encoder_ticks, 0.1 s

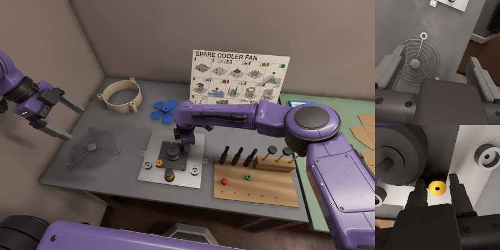R joints 91 0 64 75 -60 -78 -15, 480 64 41, 0 0 -100, 94 34 0, 36. L joints 149 103 51 116 -27 -127 -13, 381 396 273, 6 -37 -93, -99 -17 1, 94. Torso joints 775. Base. Head 8 54. Camera 123 10 681, 58 8 -81, 13 -99 0
3085,2049,2781,2897,1369,1165,1875,36,3746,3224,2623,3367,1738,606,1902,94,775,0,0,2048,2136,2662

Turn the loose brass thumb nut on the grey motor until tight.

3048,2064,2831,2897,1333,1119,1509,36,3746,3223,2624,3366,1740,605,1903,94,774,0,0,2048,2135,2662
